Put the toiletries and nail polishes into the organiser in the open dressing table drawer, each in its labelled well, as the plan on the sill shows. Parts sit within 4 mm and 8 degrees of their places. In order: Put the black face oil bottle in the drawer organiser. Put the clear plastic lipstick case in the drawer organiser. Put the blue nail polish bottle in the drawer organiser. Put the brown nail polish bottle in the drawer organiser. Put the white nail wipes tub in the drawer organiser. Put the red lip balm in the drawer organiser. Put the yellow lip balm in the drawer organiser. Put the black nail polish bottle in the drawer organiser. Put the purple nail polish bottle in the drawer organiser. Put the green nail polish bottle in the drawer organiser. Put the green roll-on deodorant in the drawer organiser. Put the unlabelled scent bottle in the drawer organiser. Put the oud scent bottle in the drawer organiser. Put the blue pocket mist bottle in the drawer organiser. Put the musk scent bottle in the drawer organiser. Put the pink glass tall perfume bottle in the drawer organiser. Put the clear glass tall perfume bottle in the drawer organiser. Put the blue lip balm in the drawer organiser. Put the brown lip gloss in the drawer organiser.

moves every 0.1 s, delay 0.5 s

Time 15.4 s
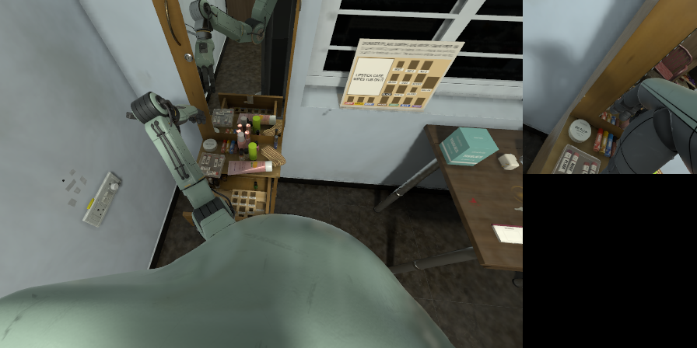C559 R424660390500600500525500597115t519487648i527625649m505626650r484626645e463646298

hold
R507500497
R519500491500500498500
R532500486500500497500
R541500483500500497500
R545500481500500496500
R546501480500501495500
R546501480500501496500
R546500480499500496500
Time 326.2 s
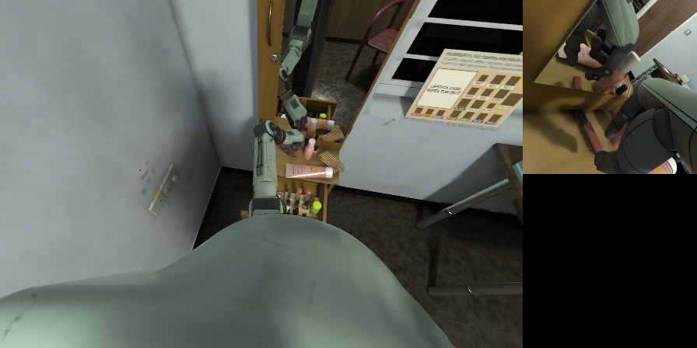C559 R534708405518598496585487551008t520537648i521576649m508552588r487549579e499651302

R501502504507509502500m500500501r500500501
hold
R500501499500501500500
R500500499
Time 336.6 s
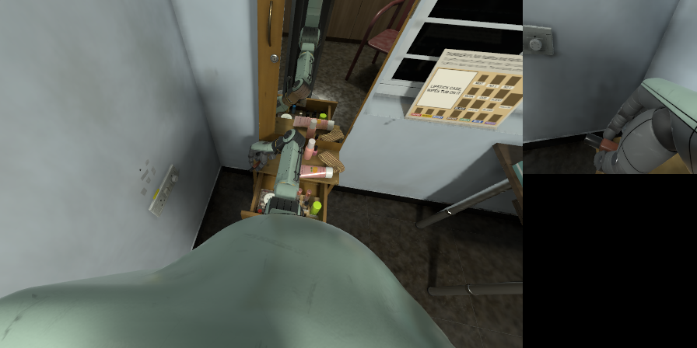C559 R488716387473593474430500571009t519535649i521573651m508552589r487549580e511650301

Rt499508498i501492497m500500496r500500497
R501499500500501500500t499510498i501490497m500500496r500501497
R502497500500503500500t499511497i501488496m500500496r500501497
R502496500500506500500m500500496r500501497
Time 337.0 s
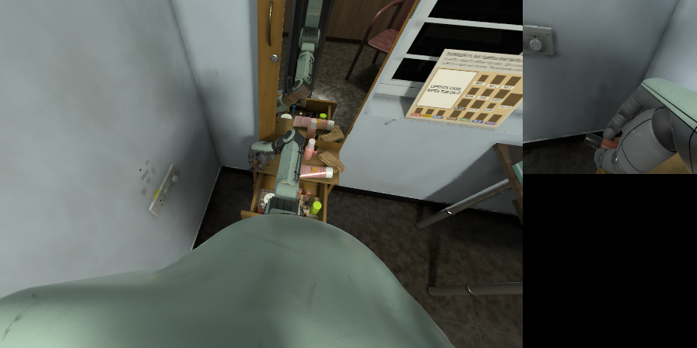C559 R488716387473593474430500571005t521538648i521573650m508552585r487549576e511650301

R502497499500511500500t500510497i502488497r500501497
R501499498500513500500t501507498i501493498m500501498r500501497
R499501498500511500500t501506499i501495499r500501498
R499502499500507500500t501507498i501494498m500501499r500501499
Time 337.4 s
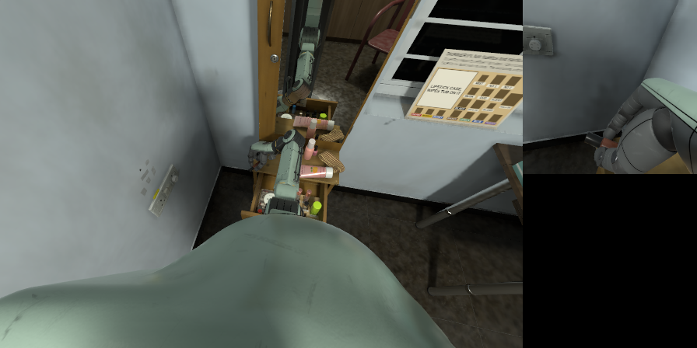C559 R488716387473593474431500572003t522540648i521573650m508552580r487549572e511650301

Rt501506498i501495498
R500501500t501504499i500497499
Rm500500501r500500501
Rm500500502
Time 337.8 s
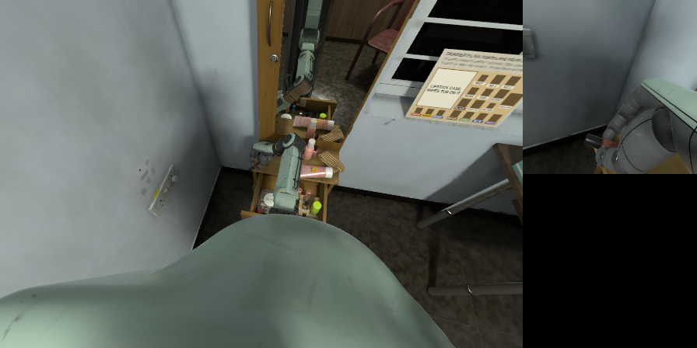C559 R488715387469593478443500582003t520540648i521571650m509553577r487551568e510654295

Rr500499502
hold
Rt501503499
Rt500501500i500499500r500501499
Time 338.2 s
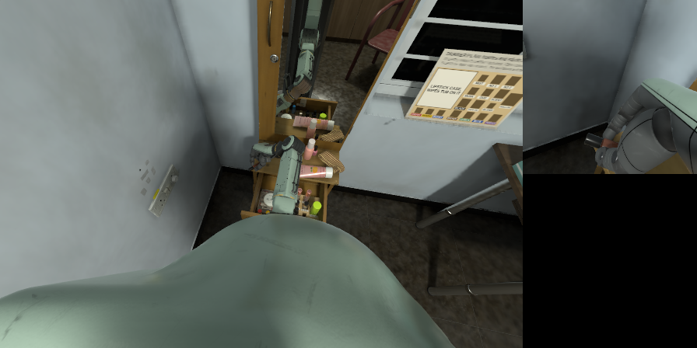C559 R488715387468593480446500584003t520540648i521572650m509554576r487551568e509656292

Rt500499500i500501500m500500499
hold
Rt500499500i500501500
Rt500499500i500501500
Rt500496500i499504500
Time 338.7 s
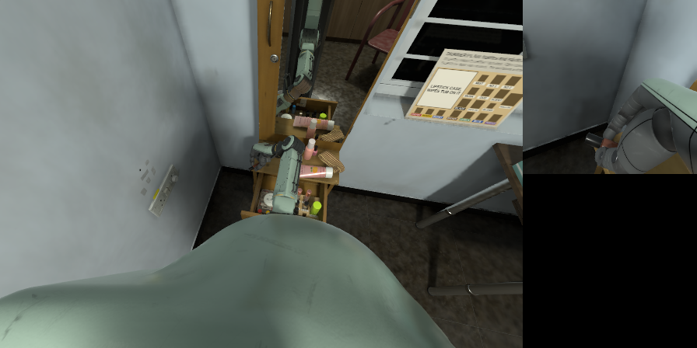C559 R488715387468593480446500584004t521540648i521572650m509554578r487550570e509656292

Rt500494500i499506500m500499503r500498504
Rt499495500m500499506r500498507
Rm500499504r500498508
Ri500501500m500497505r500499506
